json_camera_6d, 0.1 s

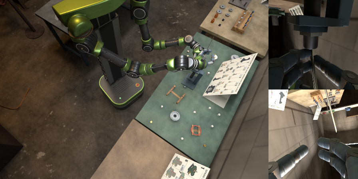R 488 -225 1028, 74 -53 41, -65 -73 23, 15, tips 0 -17 145, 12 16 147, -12 15 147. L 495 -190 1214, -10 92 -39, 99 7 -8, 0, tips 0 6 145, 12 -11 147, -12 -5 146. Base. Camera 2042, -2 -40 -92
{"right": {"position": [0.488, -0.225, 1.028], "rotation": [-0.179, 0.437, 0.881, -0.647, -0.727, 0.229], "gripper": 0.015, "thumb": [0.000, -0.017, 0.145], "index": [0.012, 0.016, 0.147], "middle": [-0.012, 0.015, 0.147]}, "left": {"position": [0.495, -0.190, 1.214], "rotation": [0.050, 0.394, 0.918, 0.994, 0.070, -0.084], "gripper": 0.000, "thumb": [0.000, 0.006, 0.145], "index": [0.012, -0.011, 0.147], "middle": [-0.012, -0.005, 0.146]}, "base": [0.000, 0.000, 0.000]}

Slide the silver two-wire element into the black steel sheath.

{"right": {"position": [0.520, -0.278, 1.045], "rotation": [-0.266, 0.623, 0.736, -0.743, -0.619, 0.255], "gripper": 0.016, "thumb": [0.000, -0.017, 0.145], "index": [0.012, 0.016, 0.147], "middle": [-0.012, 0.016, 0.147]}, "left": {"position": [0.496, -0.187, 1.215], "rotation": [0.054, 0.390, 0.919, 0.994, 0.067, -0.087], "gripper": 0.000, "thumb": [0.000, 0.000, 0.142], "index": [0.012, 0.002, 0.142], "middle": [-0.012, -0.002, 0.145]}, "base": [0.000, 0.000, 0.000]}
